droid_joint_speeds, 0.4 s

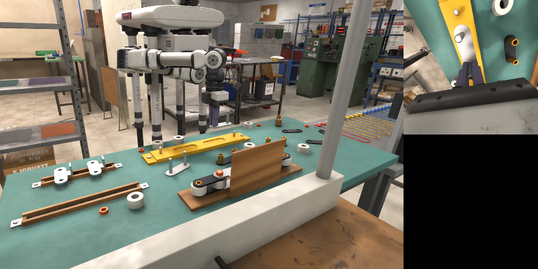R joints 84 102 -80 119 -75 92 -47, 622 -161 96, 1 0 -100, 99 -11 1, 10. Torso joints 586. Base. Camera 1289 -702 399, -75 54 -38, 58 81 2

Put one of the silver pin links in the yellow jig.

[0.08, -0.08, -0.08, 0.01, -0.09, -0.04, -0.16, 1.00, 0.000, 0.000, 0.000, 0.000]
